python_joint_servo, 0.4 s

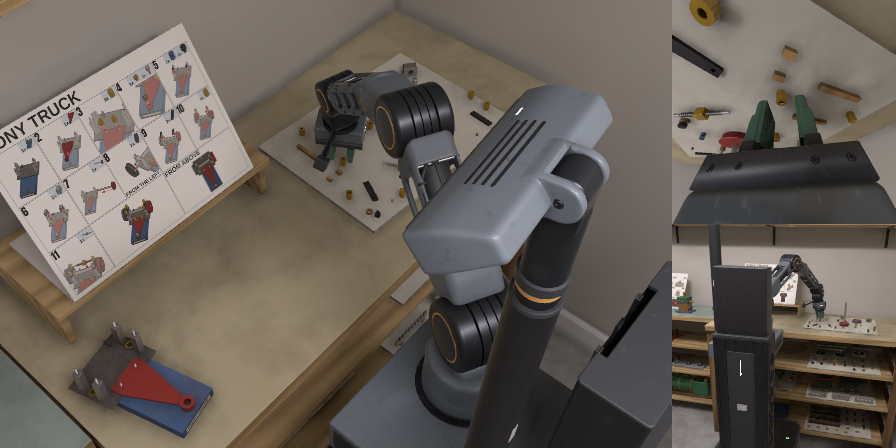R joints 27 47 81 -9 43 -141, 563 -278 50, 10 -17 -98, 86 50 0, 28. Torso joints 505. Base. Camera -205 616 1186, 43 -49 -76, -75 -66 0
arm.servo_j([0.470, 0.812, 1.407, -0.155, 0.755, -2.462])
arm.gripper.move(0.028)
torso.move(0.505)
base.move(0.000, 0.000, 0.000)

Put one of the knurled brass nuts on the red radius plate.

arm.servo_j([0.471, 0.816, 1.416, -0.157, 0.743, -2.460])
